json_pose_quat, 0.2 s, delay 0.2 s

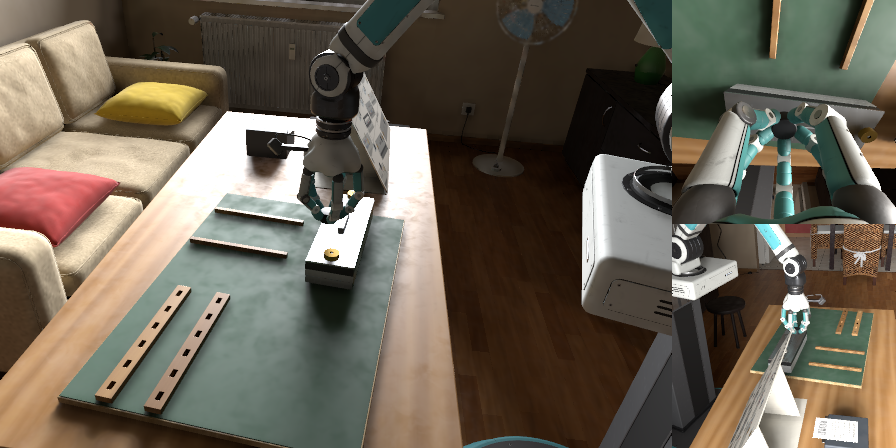R 572 -7 113, 0 0 -100, -58 -81 0, 25, tips 0 -21 146, 20 -6 147, 12 17 147, -12 16 146, -19 -6 147. Base. Camera 272 752 591, 30 -80 -53, -92 -38 5
{"arm": {"position": [0.572, -0.007, 0.113], "rotation": [0.000, -0.953, 0.304, -0.001], "gripper": 0.025, "thumb": [0.000, -0.021, 0.146], "index": [0.020, -0.006, 0.147], "middle": [0.012, 0.017, 0.147], "ring": [-0.012, 0.016, 0.146], "little": [-0.019, -0.006, 0.147]}, "base": [0.000, 0.000, 0.000]}

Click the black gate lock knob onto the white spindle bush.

{"arm": {"position": [0.568, -0.095, 0.111], "rotation": [-0.001, -0.943, 0.333, -0.003], "gripper": 0.011, "thumb": [0.000, -0.008, 0.140], "index": [0.001, 0.000, 0.136], "middle": [0.001, 0.000, 0.136], "ring": [-0.002, 0.003, 0.137], "little": [0.000, 0.000, 0.136]}}
